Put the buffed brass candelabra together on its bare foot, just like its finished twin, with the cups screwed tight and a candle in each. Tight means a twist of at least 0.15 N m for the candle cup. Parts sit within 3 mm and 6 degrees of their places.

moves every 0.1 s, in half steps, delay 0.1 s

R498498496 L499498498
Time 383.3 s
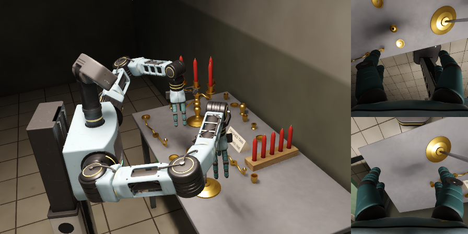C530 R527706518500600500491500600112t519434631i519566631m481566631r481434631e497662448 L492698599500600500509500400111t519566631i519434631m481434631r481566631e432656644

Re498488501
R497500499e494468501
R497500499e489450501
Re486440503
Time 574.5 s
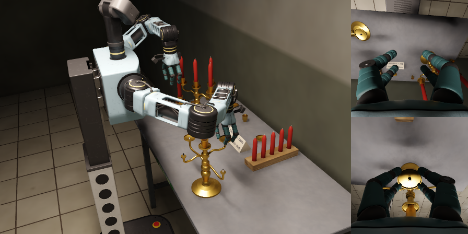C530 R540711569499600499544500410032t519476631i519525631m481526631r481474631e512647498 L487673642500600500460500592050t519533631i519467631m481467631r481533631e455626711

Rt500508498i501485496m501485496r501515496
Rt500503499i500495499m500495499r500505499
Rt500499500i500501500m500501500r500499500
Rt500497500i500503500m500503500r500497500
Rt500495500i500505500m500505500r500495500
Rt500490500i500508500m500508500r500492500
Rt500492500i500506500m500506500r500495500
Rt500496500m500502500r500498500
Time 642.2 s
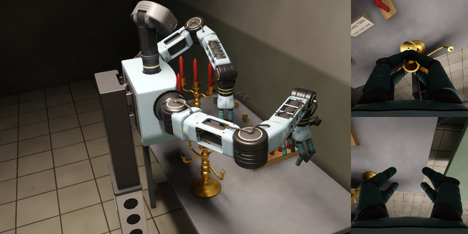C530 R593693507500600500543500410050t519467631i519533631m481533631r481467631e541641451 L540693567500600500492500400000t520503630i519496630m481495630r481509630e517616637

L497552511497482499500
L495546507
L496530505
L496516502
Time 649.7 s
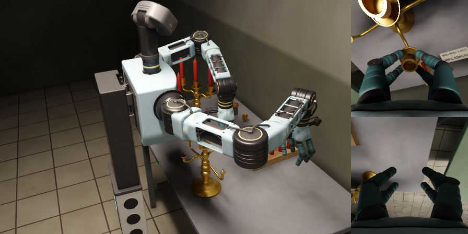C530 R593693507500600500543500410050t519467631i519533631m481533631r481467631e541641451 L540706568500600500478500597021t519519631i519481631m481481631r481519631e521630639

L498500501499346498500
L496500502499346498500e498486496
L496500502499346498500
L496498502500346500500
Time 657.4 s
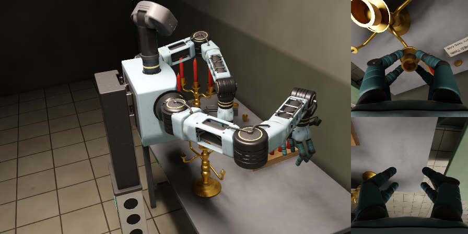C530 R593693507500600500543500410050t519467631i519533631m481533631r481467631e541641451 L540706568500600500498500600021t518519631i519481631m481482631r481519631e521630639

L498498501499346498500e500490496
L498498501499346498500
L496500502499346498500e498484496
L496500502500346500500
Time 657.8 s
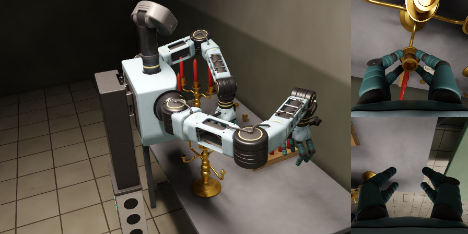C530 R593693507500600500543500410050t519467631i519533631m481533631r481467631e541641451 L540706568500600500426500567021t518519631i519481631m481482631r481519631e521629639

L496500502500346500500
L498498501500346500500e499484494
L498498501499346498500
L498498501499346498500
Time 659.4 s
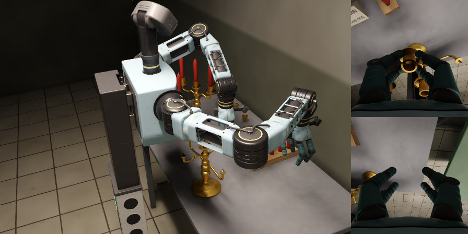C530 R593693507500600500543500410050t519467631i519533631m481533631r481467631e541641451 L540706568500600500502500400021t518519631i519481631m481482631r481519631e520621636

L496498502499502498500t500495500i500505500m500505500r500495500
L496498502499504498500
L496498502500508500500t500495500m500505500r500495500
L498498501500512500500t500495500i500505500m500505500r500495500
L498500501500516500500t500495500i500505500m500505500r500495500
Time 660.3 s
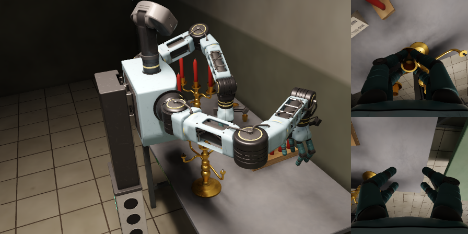C530 R593693507500600500543500410050t519467631i519533631m481533631r481467631e541641451 L540706568500600500473500404001t519507632i519490631m481488631r481512632e520622636

L496500502500648500500t500493495i500513493m500516494r500485493e503520510
L496498502500654500500t500490494i500519490m500521491r500480490
L498498501500656500500i500517491m500518491e502516508
L498496501500658500500r500482491
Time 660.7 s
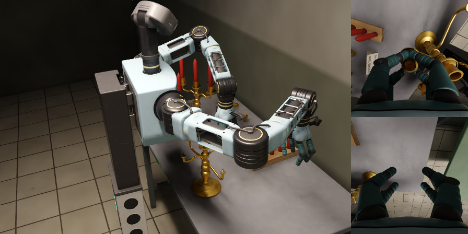C530 R593693507500600500543500410050t519467631i519533631m481533631r481467631e541641451 L540706568500600500413500451000t520504629i519492630m481495629r481508630e520625637

L497496499500658500500m500515492
L496496500500658500500e501514506
L496496500500656500500
L496496500500656500500
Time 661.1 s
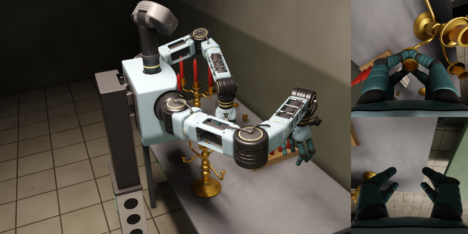C530 R594693507500600500543500410050t519467631i519533631m481533631r481467631e541641450 L540706568500600500405500532000t520504629i519492630m481497628r481505629e521627638

L496496500500656500500e500510504
L496496502500658500500
L496496502500658500500
L496496502500658500500
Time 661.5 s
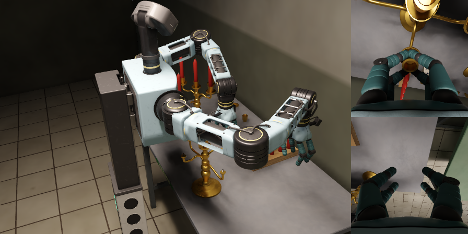C530 R593693507500600500543500410050t519467631i519533631m481533631r481467631e541641450 L540706568500600500459500591000t520504629i519492630m481497628r481505629e521630639

L497496504500656500500e501510502
L497496504500656500500
L497496504502656499500
L497496504502658499500e501506502
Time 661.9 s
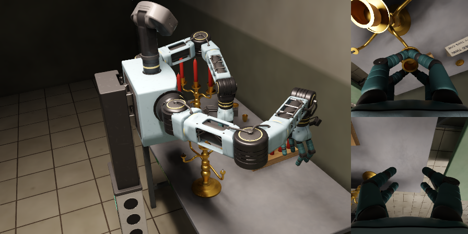C530 R593693507500600500543500410050t519467631i519533631m481533631r481467631e541641451 L540706568500600500539500592000t520504629i519492630m481497628r481505629e521632640

L497496504500658500500
L499496503500658500500
L499496503500656500500e501508502
L499496503499656498500
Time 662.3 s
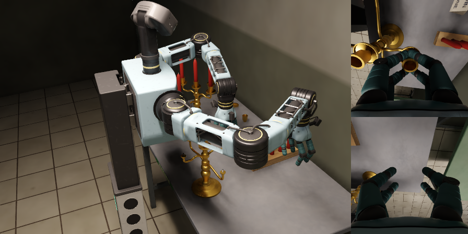C530 R593693507500600500543500410050t519467631i519533631m481533631r481467631e541641451 L540706568499600500594501533000t520504629i519492630m481497628r481505629e521633640

L499496503499656498500e500502500
L501496502499658498500
L501496502499658498500
L501496502500658500500e500502500
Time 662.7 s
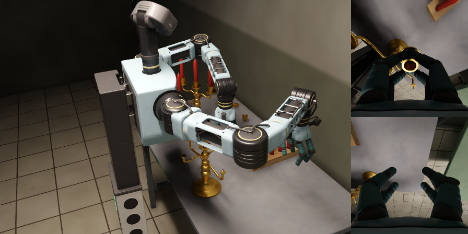C530 R593693507500600500543500410050t519467631i519533631m481533631r481467631e541641451 L540706568500600500588500453000t520504629i519492630m481497628r481505629e521634640

L501496502500648500500
L501496502500610500500
L500494500499566498500
hold
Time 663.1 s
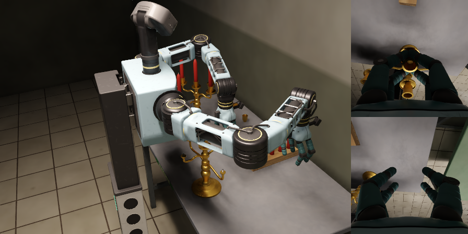C530 R593693507500600500543500410050t519467631i519533631m481533631r481467631e541641451 L540706568500600501541501409000t520504629i519492630m481497628r481505629e521635640

hold
hold
hold
L500496500500496500500r500486493
L500496500500488500500t499497498i500511495m500506496r500492496
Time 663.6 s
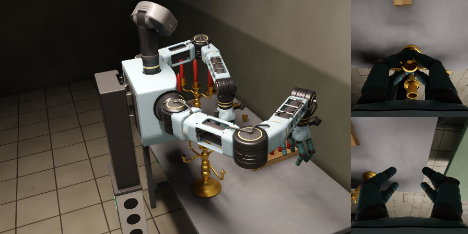C530 R593693507500600500543500410050t519467631i519533631m481533631r481467631e541641451 L540706568500600500537500407000t520504629i519492630m481497628r481505629e521635640

L500496500500472500500t499507500i500499499m500494500r500504500
L500496500499452498500t499513502i500490501m500486503r500513502
L500496500499418498500t499514502i500489501m500485503r500514502e500496500
L500496500499388498500t499512501i500490501m500486502r500514502
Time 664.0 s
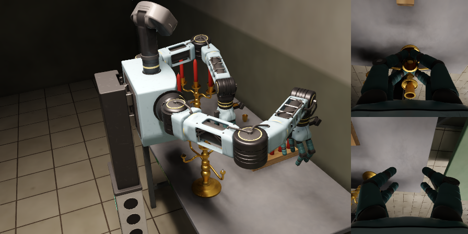C530 R593693507500600500543500410050t519467631i519533631m481533631r481467631e541641451 L540706568500600500550500413010t520513630i519487630m481489630r481511630e521635640

L498498501500366500500t499505501i500495501m500493501r500507501e501492497
L498500501500356500500t499500500i500499500m500498500r500502500
L496500502500352500500m500501500r500499500e500488496
L498500501500350500500i500501500
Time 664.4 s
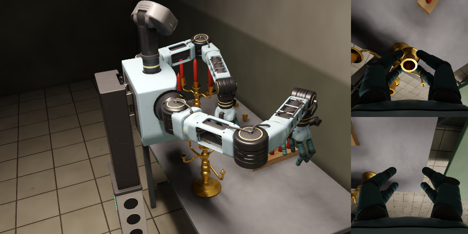C530 R593693507500600500543500410050t519467631i519533631m481533631r481467631e541641451 L540706568500600500593500464023t519520631i519480631m481480631r481520631e521634640

L496498502500350500500t500499500
L498498501500350500500
L498498501500350500500e501494497
L498498501500350500500
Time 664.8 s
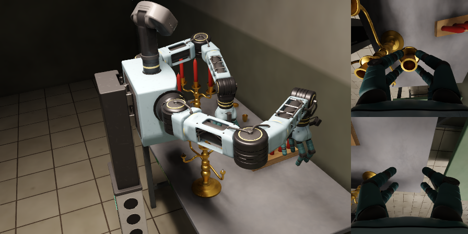C530 R593693507500600500543500410050t519467631i519533631m481533631r481467631e541641451 L540706568500600500591500541021t518519631i519481631m481481631r481519631e521633640

L496498502499350498500e499488498
L496500502499352498500
L496500502499352498500e499490498
L496500502500352500500
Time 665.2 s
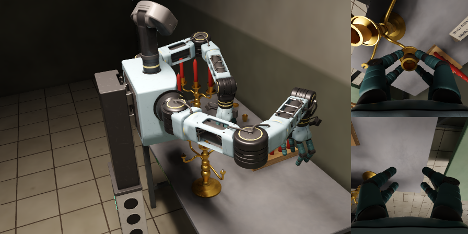C530 R593693507500600500543500410050t519467631i519533631m481533631r481467631e541641451 L540706568500600500535500594021t518519631i519481631m481481631r481519631e521631640

L498498501500350500500e500488496
L498498501498350501500
L498498501500350500500
L496498502500350500500e498486496
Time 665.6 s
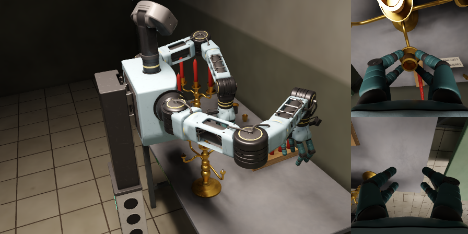C530 R593693507500600500543500410050t519467631i519533631m481533631r481467631e541641451 L540706568500600500458500591021t518519631i519481631m481481631r481519631e521630639

L496500502500350500500
L496500502499350498500
L496500502499350498500e498486496
L498498501499352498500
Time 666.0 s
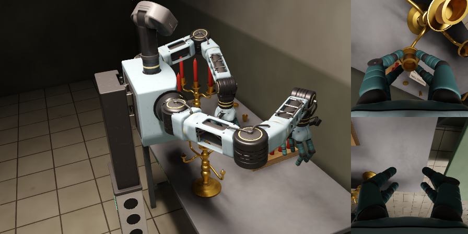C530 R593693507500600500543500410050t519467631i519533631m481533631r481467631e541641451 L540706568500600500406500534021t518519631i519481631m481481631r481519631e521628638

L498498501500352500500
L498498501500350500500e499484494
L496498502500350500500
L496500502499350498500
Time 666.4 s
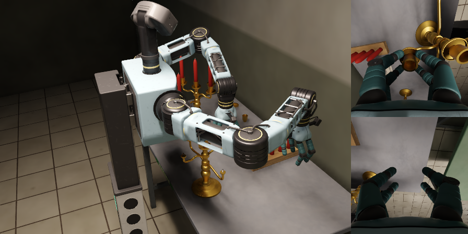C530 R593693507500600500543500410050t519467631i519533631m481533631r481467631e541641451 L540706568500600500410500457021t518519631i519481631m481481631r481519631e520625637

L496500502499350498500e497478490
L496500502500358500500
L498498501500394500500
hold
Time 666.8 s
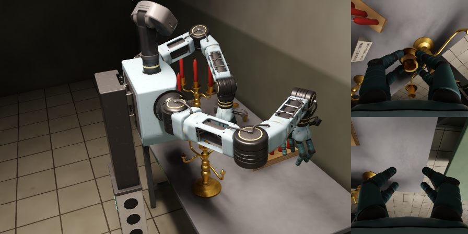C530 R593693507500600500543500410050t519467631i519533631m481533631r481467631e541641451 L540706568500600500465500406021t518519631i519481631m481481631r481519631e520622636

L498498501
hold
hold
hold
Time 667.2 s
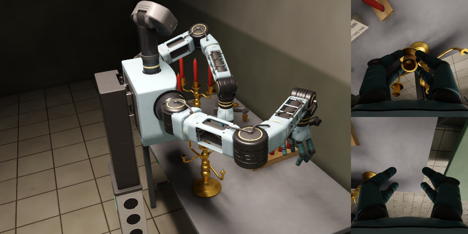C530 R593693507500600500543500410050t519467631i519533631m481533631r481467631e541641451 L540706568500600500483500401021t518519631i519481631m481481631r481519631e520622636

Lt500495500i500505500m500505500r500495500
L496500502500504500500
L496500502500508500500t500495500i500505500m500505500r500495500
L496500502500510500500t500495500i500505500m500505500r500495500
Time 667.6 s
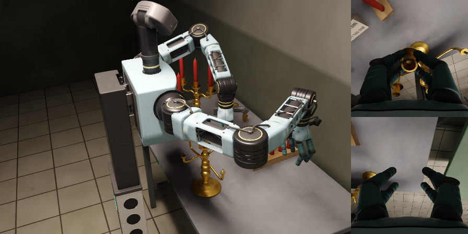C530 R593693507500600500543500410050t519467631i519533631m481533631r481467631e541641451 L540706568500600500482500402012t518514631i519486631m481486631r481514631e520622636

L498498501500516500500t500495500i500505500m500505500r500495500
L498498501500526500500t500494500i500505500m500505500r500495500
L498498501500562500500t500500499i500506500m500506500r500495500
L498500501499600498500i500506500m500500499r500494500e501510506
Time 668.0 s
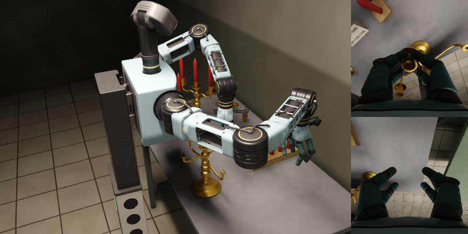C530 R593693507500600500543500410050t519467631i519533631m481533631r481467631e541641451 L540706568500600500469500405003t518509632i519490632m481490632r481511632e520623636

L498500501499632498500i500506499r500494499
L498500501500648500500t500490497i500512494m500513494r500487494
L498500501500654500500t500481492i500523486m500526486r500476486
L498500501500656500500t500477487i500532477m500534478r500468477e502518508
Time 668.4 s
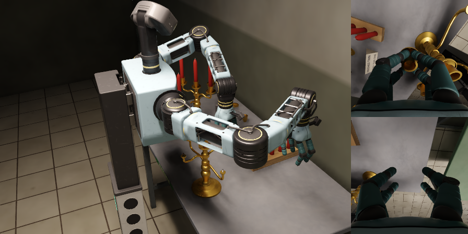C530 R593693507500600500543500410050t519467631i519533631m481533631r481467631e541641451 L540706568500600500414500449000t519507630i519494631m481493630r481508631e520625637

L496498502500656500500t500480488
L496496500500656500500m500529480
L496496500500656500500t498486492m500524483e501514506
L496496500500656500500
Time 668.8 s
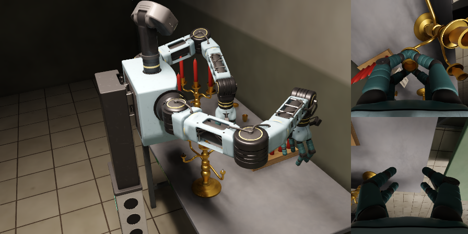C530 R594693507500600500543500410050t519467631i519533631m481533631r481467631e541641451 L540706568500600500404500529000t520501627i519495630m481500627r481506630e521628638

L496496502500658500500
L496496502500658500500e501510502
L496496502500658500500
L496496502502656499500r500470479
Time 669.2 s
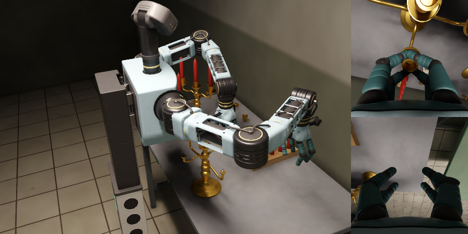C530 R593693507500600500543500410050t519467631i519533631m481533631r481467631e541641450 L540706568500600500457500590000t520501627i519495631m481500627r481506630e521630639

L496496502502656499500e501508502
L496496502500656500500
L498496501500656500500
L499496503500658500500e501510502
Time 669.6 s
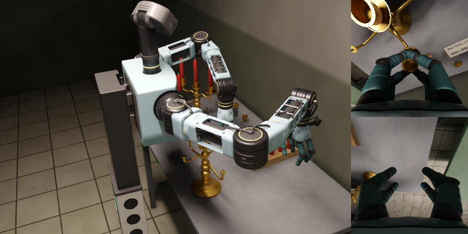C530 R593693507500600500543500410050t519467631i519533631m481533631r481467631e541641451 L540706568500600500536500593000t520500627i519494631m481500627r481507631e521632640

L499496503500658500500t498492496i500525485m500517490r500476485
L499496503502650499500t498492496m500516490
L499496503502612499500t498491495i500529481m500519488r500471482e500500500
L499496503499568498500t498489493i500533477m500520485r500467478
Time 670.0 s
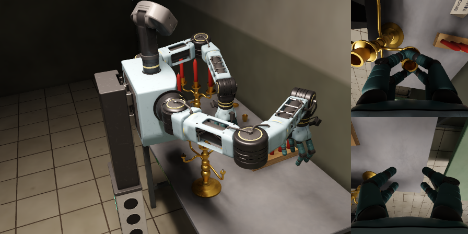C530 R593693507500600500543500410050t519467631i519533631m481533631r481467631e541641451 L540706568500600500591500542000t521498626i519491632m481503627r481510632e521633640

Lt497488493i500536475m500521484r500464476
hold
hold
hold
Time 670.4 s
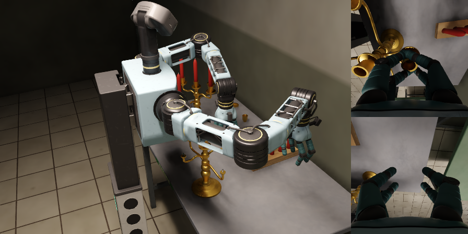C530 R593693507500600500543500410050t519467631i519533631m481533631r481467631e541641451 L540706568500600500596500529000t521498626i519491632m481503626r481511632e521633640

L497496504500516500500
L497496504500534500500
L497496504500564500500
L497496504499584498500
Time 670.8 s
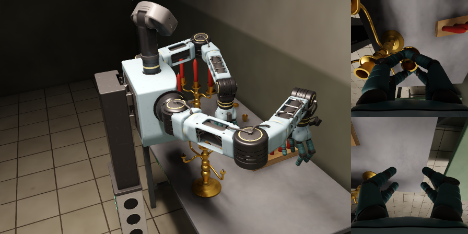C530 R593693507500600500543500410050t519467631i519533631m481533631r481467631e541641451 L540706568500600500599500516000t521497626i519490632m481503626r481511632e521633640

L497496504499574498500
Lr500463475
Lm500520485
L499496503i500536475
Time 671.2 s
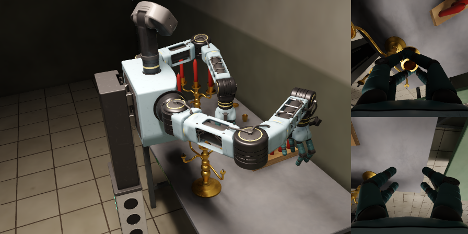C530 R593693507500600500543500410050t519467631i519533631m481533631r481467631e541641451 L540706568500600500599500486000t521497626i519490632m481504626r481511633e521634640

Lm500520485
Lt497489493
Lt498490493r500463475
Lt498497497i500527483m500510492r500473483
Lt498512503i500506494m500490502r500493494
Lt498524505i500490498m500476505r500509498
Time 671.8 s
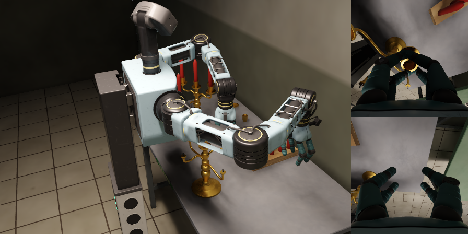C530 R593693507500600500543500410050t519467631i519533631m481533631r481467631e541641451 L540706568500600500599500485000t521498625i519489632m481504625r481512632e521634640

Lt498526506i500489499m500472506r500510499
Lt498523504i500490499m500470505
Lt499509501i500494500m500478502
Lt499500500i500498500m500495500
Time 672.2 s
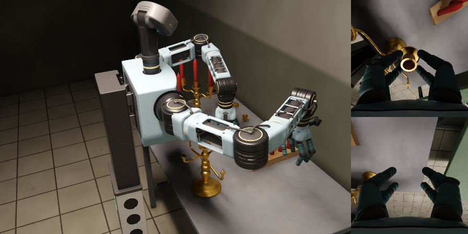C530 R593693507500600500543500410050t519467631i519533631m481533631r481467631e541641451 L540706568500600500599500484031t519526631i519478631m481474631r481521631e521634640

Lm500503500
Lt500497500m500506500
hold
hold
